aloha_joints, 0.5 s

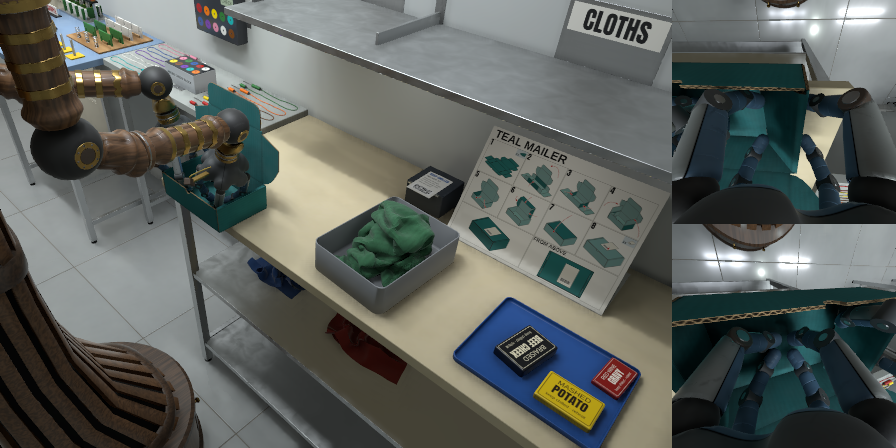R joints -27 -6 15 84 23 -72 -40, 483 -70 886, 4 37 -93, 69 66 30, 19, tips 0 -19 178, 20 0 179, 0 20 179, -20 0 179. L joints -6 -8 -16 91 -2 -73 -22, 479 56 907, 17 -7 -98, -69 70 -17, 76, tips 0 48 179, 50 0 179, 0 -48 179, -48 0 179. Torso joints 745. Base. Camera -185 -1101 1733, 59 53 -61, 69 -72 4
[-0.113, -0.140, -0.280, 1.588, -0.043, -1.267, -0.387, 0.39, 0.000, 0.048, 0.179, 0.050, 0.000, 0.179, 0.000, -0.048, 0.179, -0.048, 0.000, 0.179, -0.465, -0.098, 0.260, 1.460, 0.407, -1.262, -0.702, 0.10, 0.000, -0.019, 0.178, 0.020, 0.000, 0.179, 0.000, 0.020, 0.179, -0.020, 0.000, 0.179, 0.745, 0.000, 0.000, 0.000]

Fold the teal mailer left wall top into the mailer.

[-0.114, -0.137, -0.280, 1.580, -0.053, -1.267, -0.384, 0.36, 0.000, 0.049, 0.179, 0.043, 0.000, 0.179, 0.000, -0.042, 0.179, -0.042, 0.000, 0.179, -0.464, -0.097, 0.260, 1.443, 0.411, -1.246, -0.711, 0.16, 0.000, -0.032, 0.184, 0.019, 0.000, 0.179, 0.000, 0.020, 0.179, -0.020, 0.000, 0.179, 0.744, 0.000, 0.000, 0.000]
